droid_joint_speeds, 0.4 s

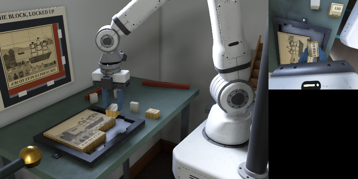R joints -39 6 124 -1 51 109, 358 243 93, 0 -1 -100, -94 -35 1, 35. Torso joints 359. Base. Camera -201 803 461, 60 -71 -37, -78 -63 -4

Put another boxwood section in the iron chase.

[-0.19, 0.13, 0.02, 0.00, -0.16, 0.75, 0.76, 0.000, 0.000, 0.000, 0.000]
